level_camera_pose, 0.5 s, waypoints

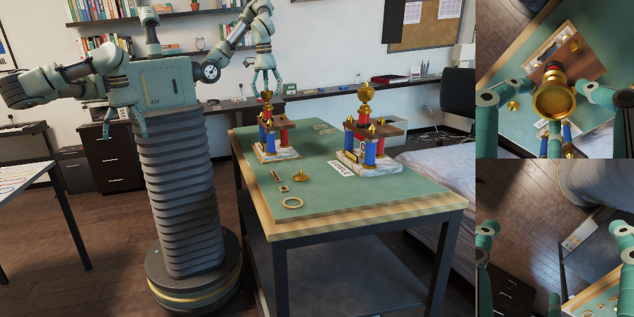R -385 230 918, 0 100 0, 94 0 33, 142, tips 0 -82 147, 71 41 147, -71 41 147. L 99 182 1149, 0 100 0, 8 0 100, 61, tips 0 38 146, 34 -19 147, -34 -19 147. Base. Camera 463, -4 37 93, 99 10 0
R404558480500600500594500533142t500500500i500500500m500500500 L525546537500600500508500600061t500500500i500500500m500500500 B500500500

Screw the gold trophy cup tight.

L525546537500600500519500598034t500491500i491505500m508505500
